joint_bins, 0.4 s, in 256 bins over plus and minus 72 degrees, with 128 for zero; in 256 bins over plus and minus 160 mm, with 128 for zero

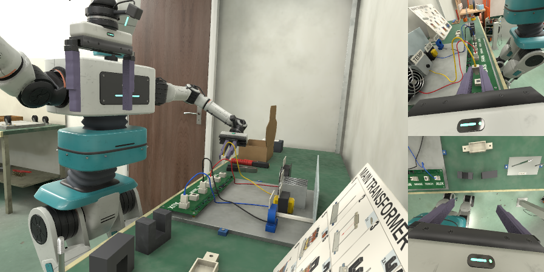R joints 148 52 -110 120 -47 97 -116, 305 -215 330, 0 0 -100, 0 -100 0, 128. L joints 82 102 -113 82 -21 86 -122, 280 437 102, 16 -88 -44, -98 -18 1, 20. Torso joints 355. Base. Camera 830 -628 364, -52 84 -15, 85 53 4

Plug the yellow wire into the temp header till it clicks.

128 128 128 128 128 128 128 255 126 124 123 124 131 127 121 0 128 128 128 128
